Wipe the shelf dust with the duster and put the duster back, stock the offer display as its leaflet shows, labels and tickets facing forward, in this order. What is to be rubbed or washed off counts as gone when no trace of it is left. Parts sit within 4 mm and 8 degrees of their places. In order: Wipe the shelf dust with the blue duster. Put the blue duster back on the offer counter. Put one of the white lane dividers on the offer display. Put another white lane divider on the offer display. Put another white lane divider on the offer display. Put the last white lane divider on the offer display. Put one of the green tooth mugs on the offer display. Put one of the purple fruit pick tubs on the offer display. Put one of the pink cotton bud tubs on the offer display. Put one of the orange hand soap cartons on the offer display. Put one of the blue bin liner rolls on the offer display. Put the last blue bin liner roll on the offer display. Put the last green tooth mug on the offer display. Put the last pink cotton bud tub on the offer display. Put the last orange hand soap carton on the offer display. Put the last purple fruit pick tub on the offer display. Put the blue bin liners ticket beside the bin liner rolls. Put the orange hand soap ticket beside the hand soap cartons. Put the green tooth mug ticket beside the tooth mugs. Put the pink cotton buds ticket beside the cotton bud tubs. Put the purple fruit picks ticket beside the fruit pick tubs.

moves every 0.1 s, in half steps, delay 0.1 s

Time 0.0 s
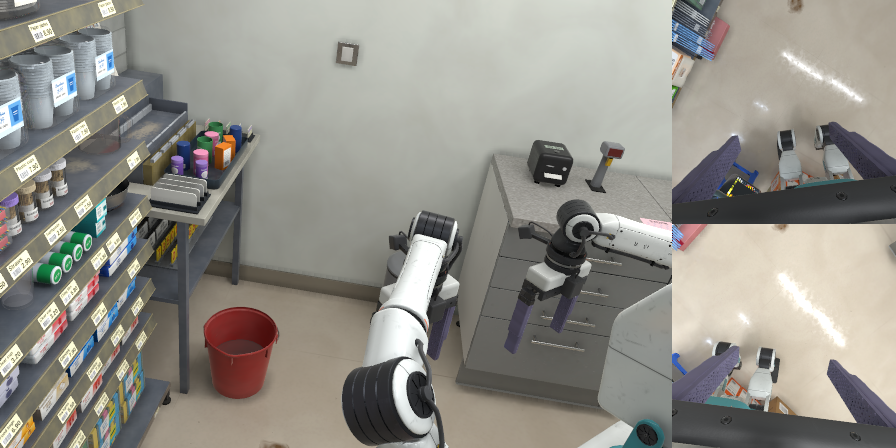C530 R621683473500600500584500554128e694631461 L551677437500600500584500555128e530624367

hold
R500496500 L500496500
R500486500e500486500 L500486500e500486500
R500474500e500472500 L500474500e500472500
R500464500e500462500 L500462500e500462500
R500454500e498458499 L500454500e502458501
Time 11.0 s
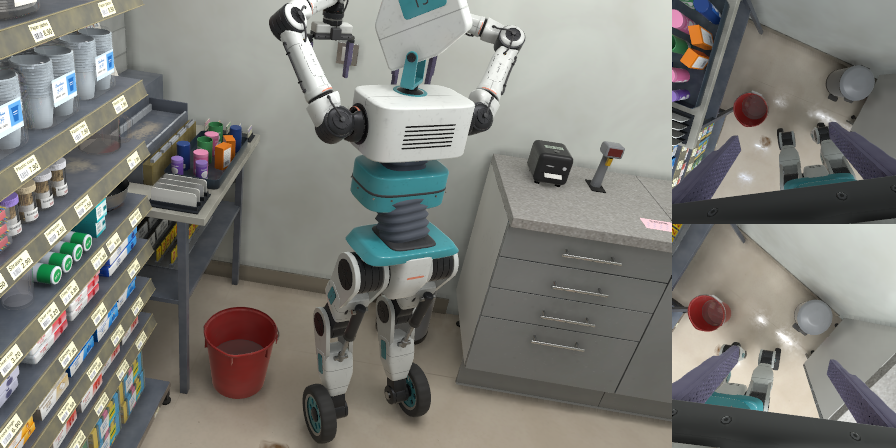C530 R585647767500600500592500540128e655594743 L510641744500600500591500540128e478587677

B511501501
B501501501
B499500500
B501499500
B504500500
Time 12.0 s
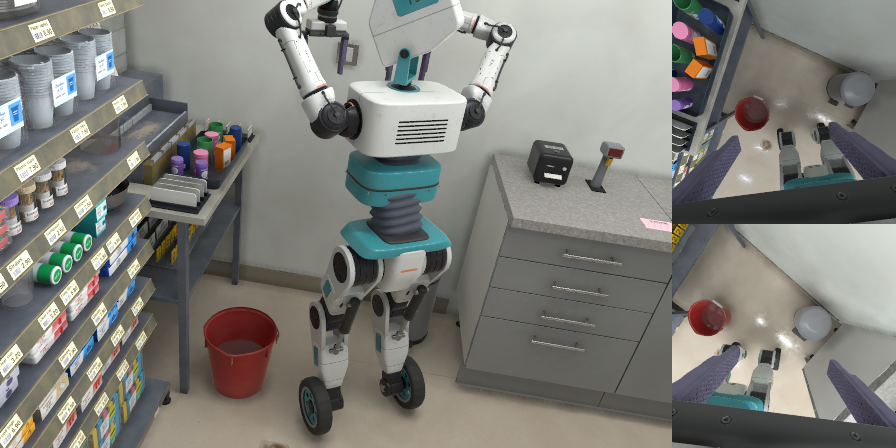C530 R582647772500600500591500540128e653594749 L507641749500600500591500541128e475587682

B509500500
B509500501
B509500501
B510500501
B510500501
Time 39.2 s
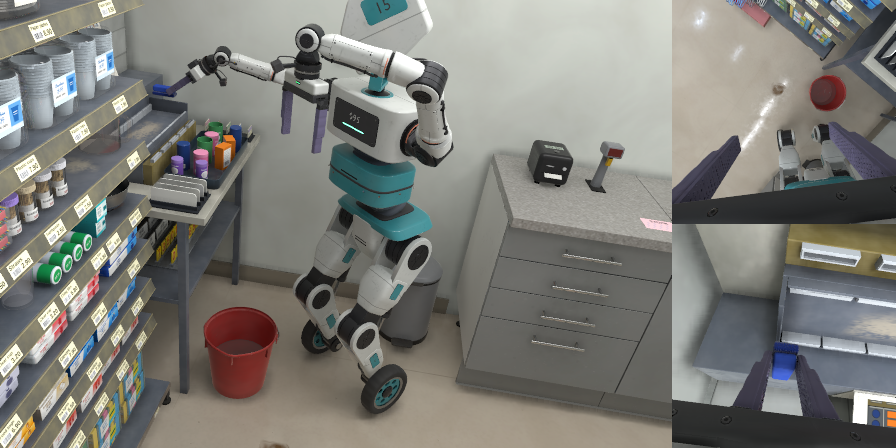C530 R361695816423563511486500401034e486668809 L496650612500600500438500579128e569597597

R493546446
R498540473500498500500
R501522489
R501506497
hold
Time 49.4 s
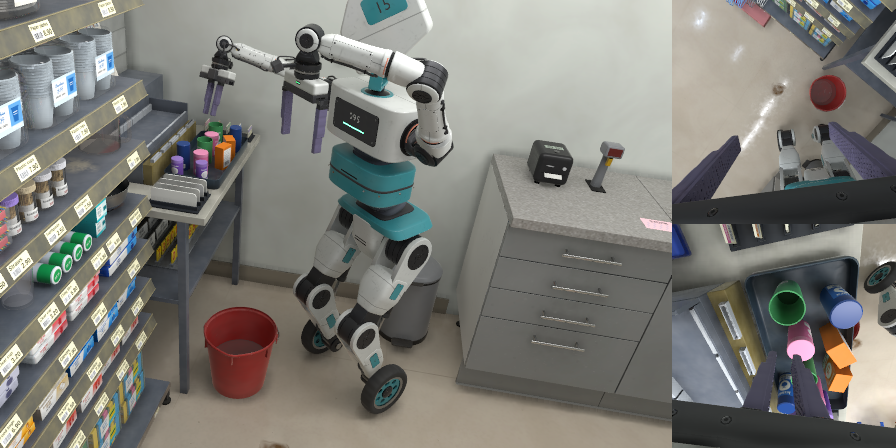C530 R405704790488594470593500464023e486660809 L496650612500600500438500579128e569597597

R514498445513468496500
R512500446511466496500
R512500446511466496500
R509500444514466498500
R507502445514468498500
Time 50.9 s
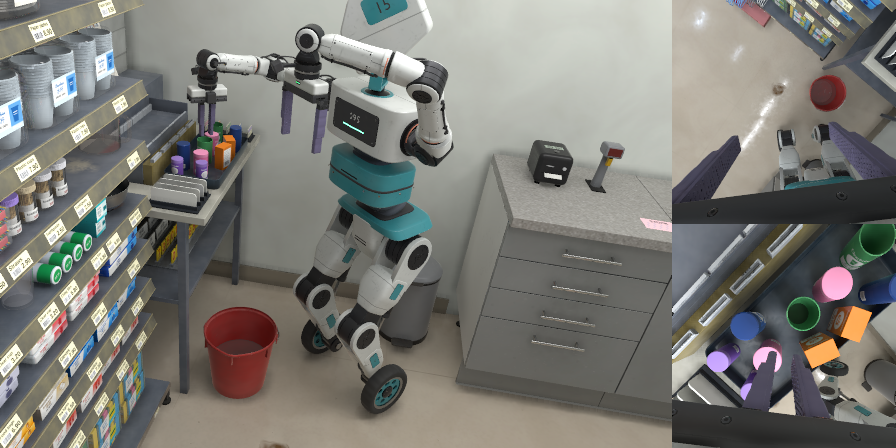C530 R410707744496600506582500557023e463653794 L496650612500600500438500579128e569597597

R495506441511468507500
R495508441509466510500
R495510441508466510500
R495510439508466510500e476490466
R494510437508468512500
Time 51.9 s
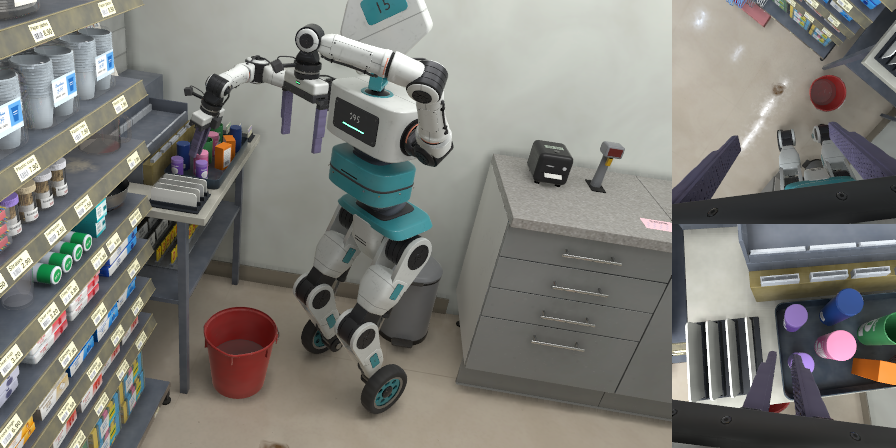C530 R407712710470595511534500594023e449651776 L496650612500600500438500579128e569597597

R491516440502472512500
R493518454501478510500
R496516470500484506500
R498508486
hold
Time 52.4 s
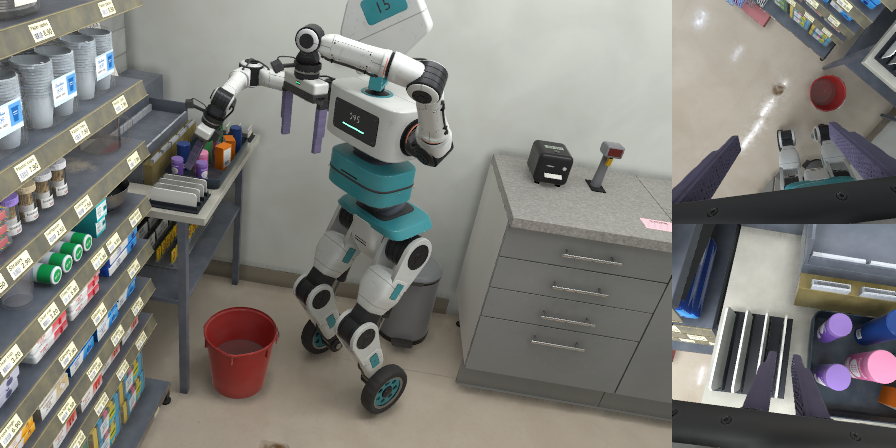C530 R405717698460592505513500599023e445653768 L496650612500600500438500579128e569597597

R500500500
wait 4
R501500502
hold
hold
hold
R499518498501498502500
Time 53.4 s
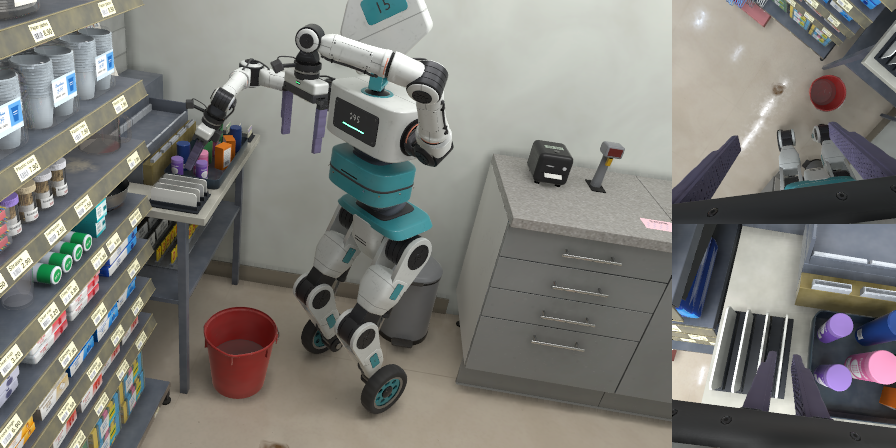C530 R405717698460592505513500599023e445653769 L496650612500600500438500579128e569597597

R497536497
R497548497
R497550499e496508495
R500546500
R500538500
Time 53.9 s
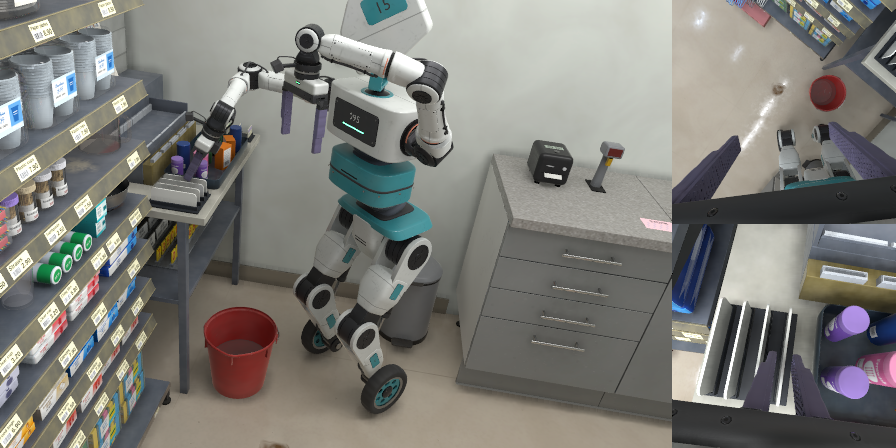C530 R404727697459591505512500599023e445655767 L496650612500600500438500579128e569597597

R500530500
R500520500
R500512500
hold
hold
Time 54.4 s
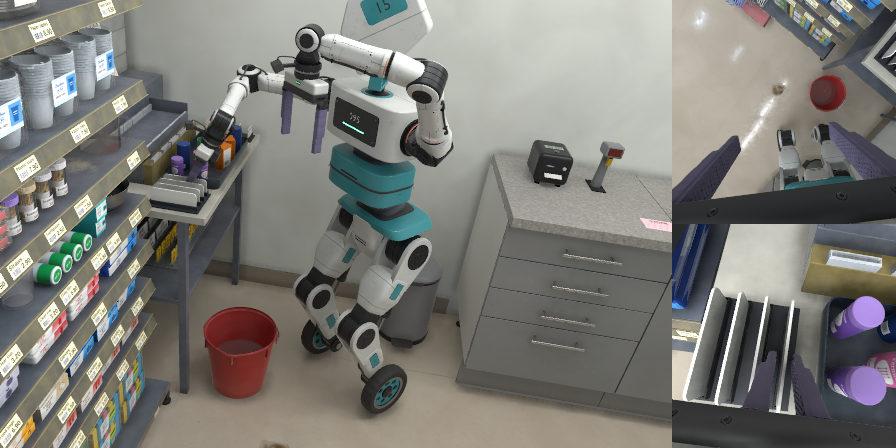C530 R404734697459591505512500599023e445657767 L496650612500600500438500579128e569597597

R500498500500500500478
hold
hold
hold
hold
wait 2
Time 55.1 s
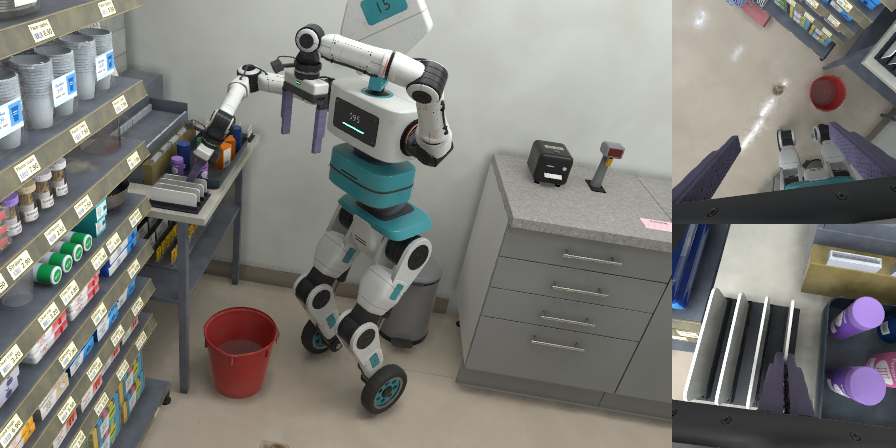C530 R404734697459591505512500599003e445657767 L496650612500600500438500579128e569597597

hold
R500474500
R500446500
R495424504
R485412511
R470414523
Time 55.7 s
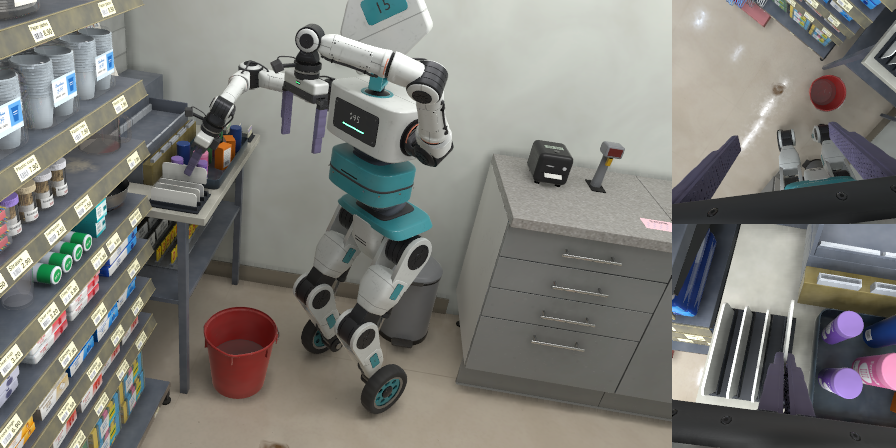C530 R403718698459591505512500599003e445653769 L496650612500600500438500579128e569597597

R455422530
R441436538
R431452546
R424468550
R421478553
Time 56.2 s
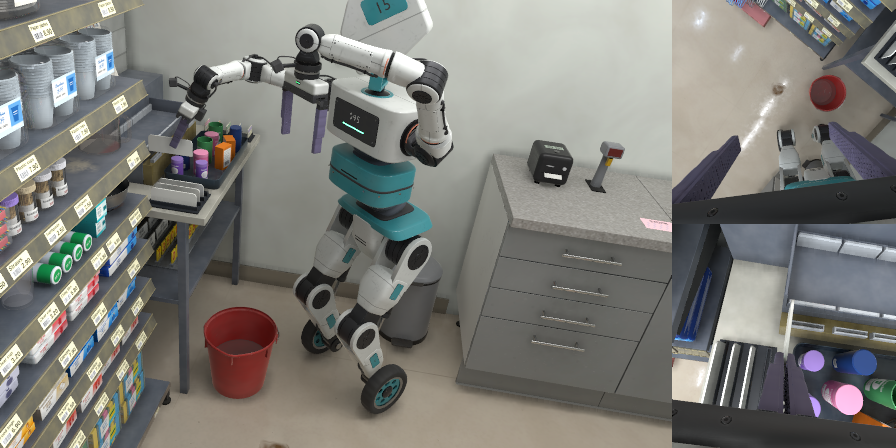C530 R388703708460592505512500599003e447650772 L496650612500600500438500579128e569597597

R421486555e504490505
R419492554
R419496554
R419502554
R422504551
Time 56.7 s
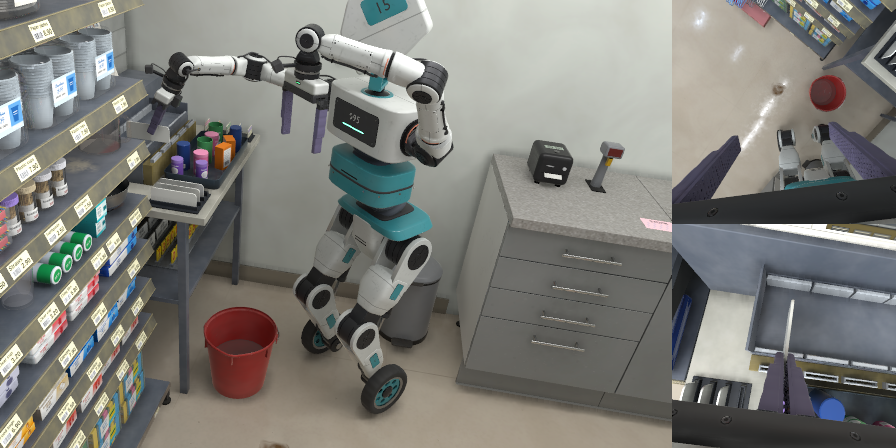C530 R366700724460592505512500599003e447648772 L496650612500600500438500579128e569597597

R431504546
R444502535
R462500525
R480500511
hold
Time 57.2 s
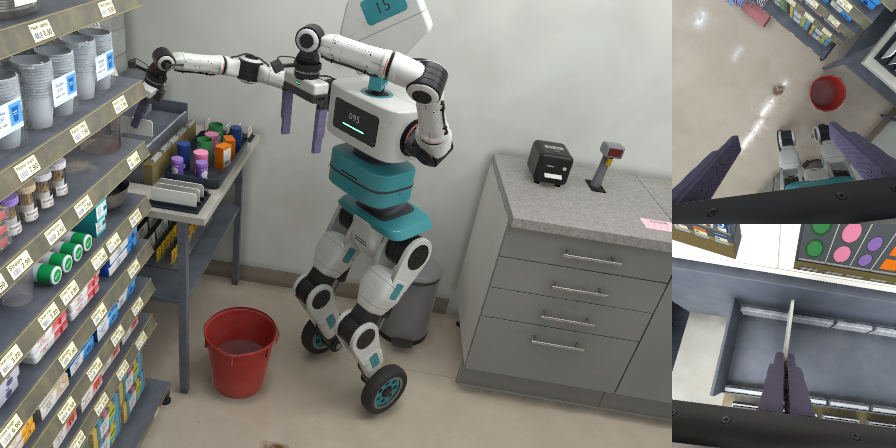C530 R350700734460591505512500599003e444648765 L496650612500600500438500579128e569597597

hold
hold
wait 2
R501510502
R499520503
R499522503
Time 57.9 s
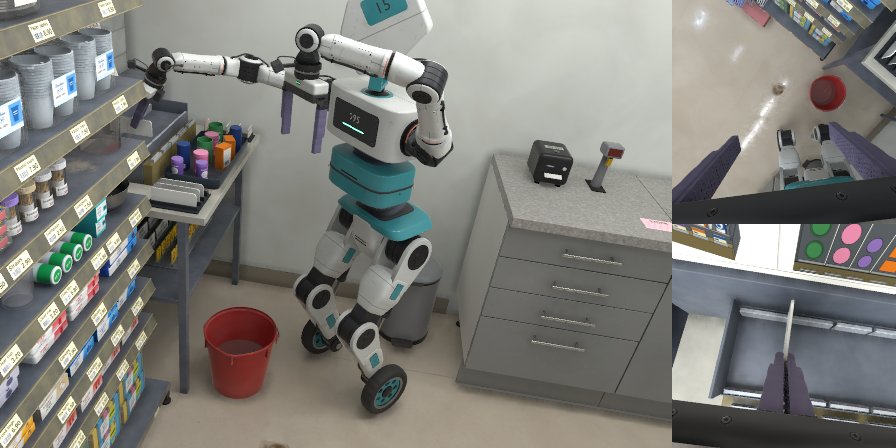C530 R350702734459591505512500599003e444649765 L496650612500600500438500579128e569597597

R500522500
R502522499
R500522500
R500520500
R500518500
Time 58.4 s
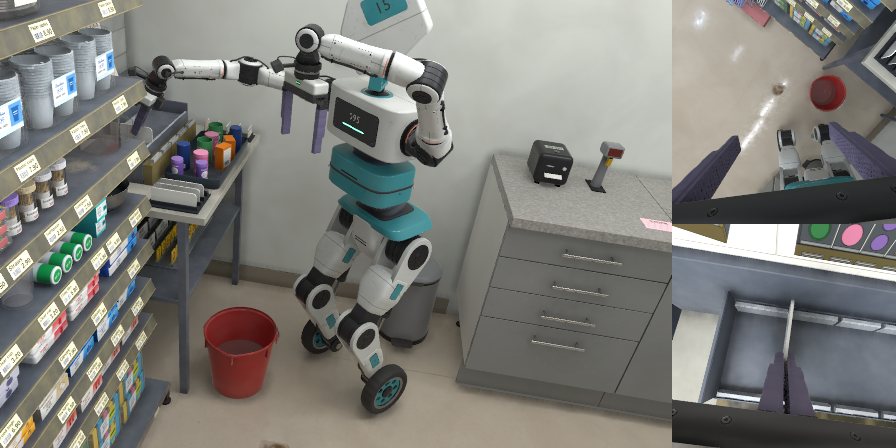C530 R350708734459591505512500599003e444651766 L496650612500600500438500579128e569597597

R500510500
hold
hold
R500502500500500500519
hold
hold
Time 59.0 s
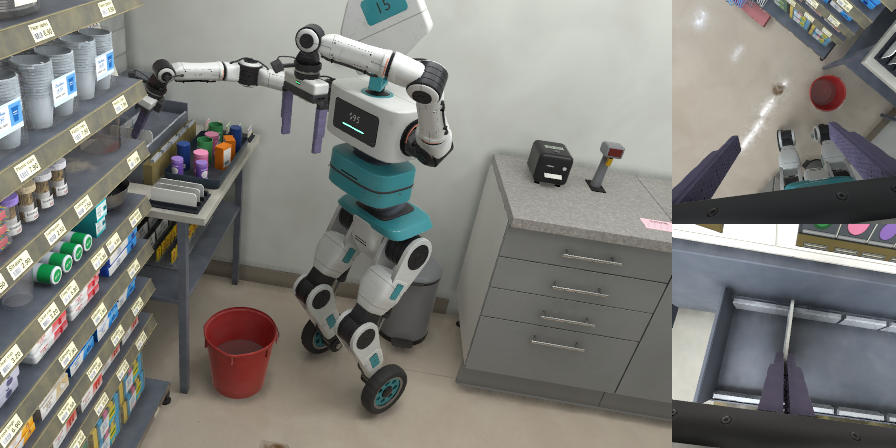C530 R350710734459591505512500599003e444652766 L496650612500600500438500579128e569597597

hold
hold
hold
R500494500
R500470500
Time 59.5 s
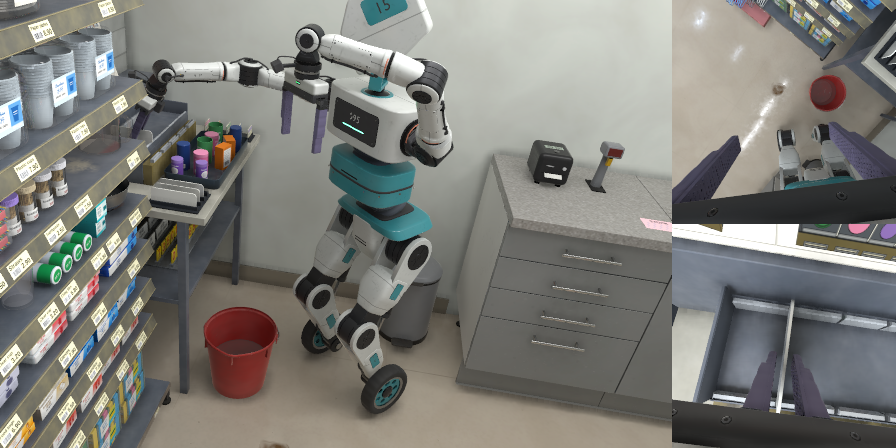C530 R350710734459591505512500599022e444652766 L496650612500600500438500579128e569597597

R501444497
R512444486
R527460472
R547484451
R566504432
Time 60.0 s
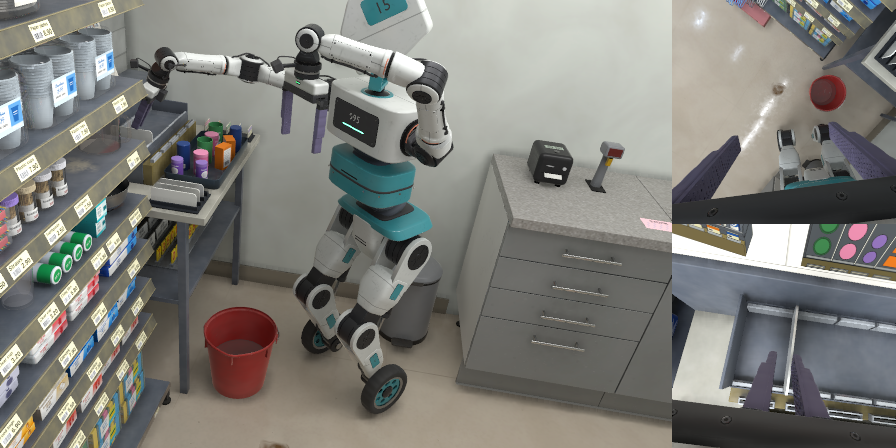C530 R357699728459591505512500599022e445648767 L496650612500600500438500579128e569597597

R572516424
R572524424
R572530424e498496492
R572530426e496496487
R572532424
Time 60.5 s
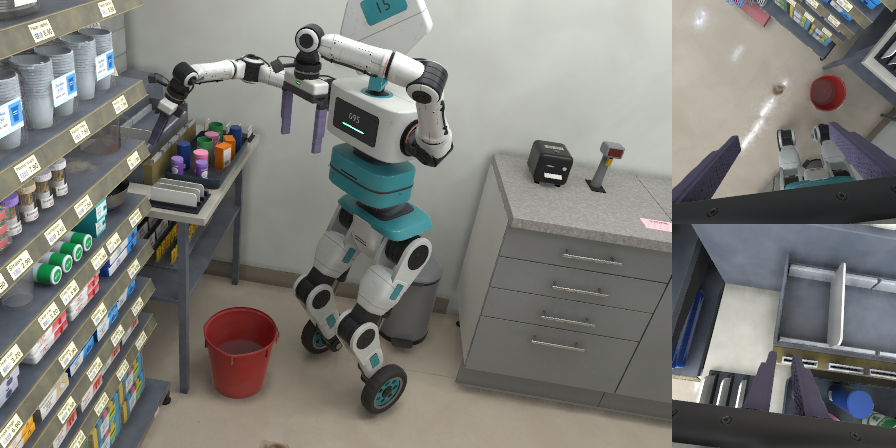C530 R375704709458591505512500599022e445649767 L496650612500600500438500579128e569597597

R570536424
R569538427
R569538429
R564540433
R558540439
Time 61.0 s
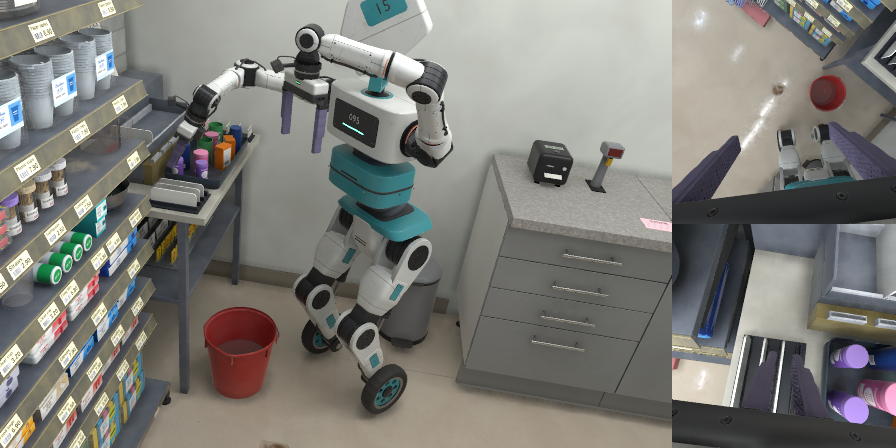C530 R396715686459591505512500599022e441651756 L496650612500600500438500579128e569597597

R543536457
R525528473
R513516487
R503506497
hold
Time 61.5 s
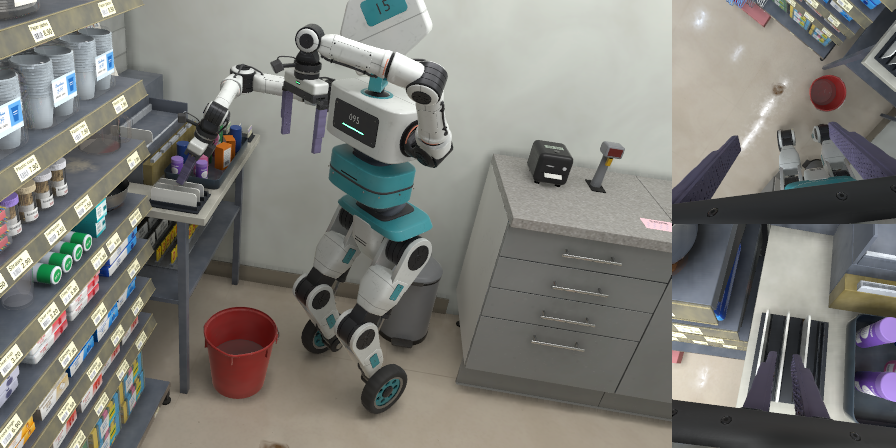C530 R403721680459591505512500599022e440653750 L496650612500600500438500579128e569597597

hold
R500518500499500498500
R500538500
R500544500
R499540498
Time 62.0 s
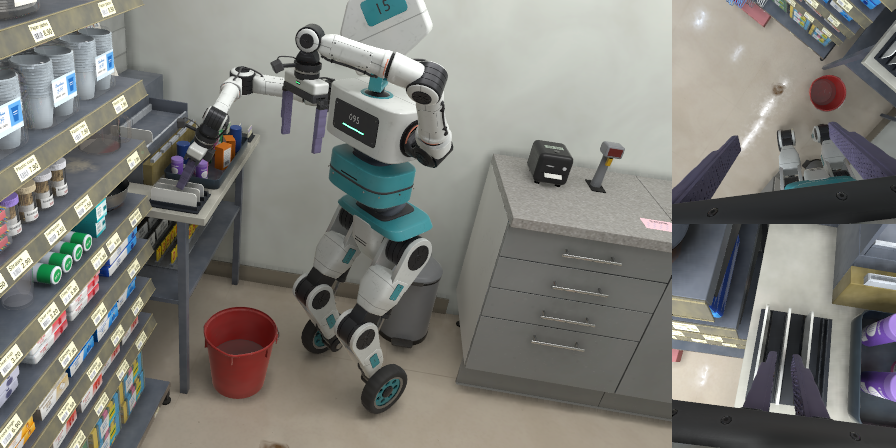C530 R402728680460591505512500599022e440656750 L496650612500600500438500579128e569597597

R500534500
R500524500
hold
R500502500
R500500500498500501478
